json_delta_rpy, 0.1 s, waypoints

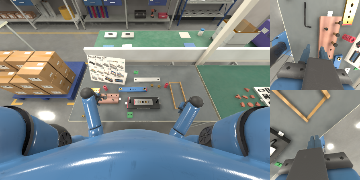R 317 -382 98, 1 0 -100, -57 -82 -1, 5. L 392 309 125, 13 3 -99, 98 -18 13, 34. Base. Head 0 60. Camera 97 0 848, 50 0 -87, 0 -100 0

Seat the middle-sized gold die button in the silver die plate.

{"right": {"position": {"x": 0.6, "y": 0.5, "z": 0.7}, "rotation": {"roll": -0.1, "pitch": 0.0, "yaw": 0.3}, "grip": 0.08}, "left": {"position": {"x": -51.5, "y": 97.2, "z": -15.5}, "rotation": {"roll": 0.5, "pitch": 0.3, "yaw": 0.0}}, "base": {"forward": 0.0, "left": 0.1, "turn_left": 0.0}, "head": {"pan": 0.5, "tilt": 0.0}}
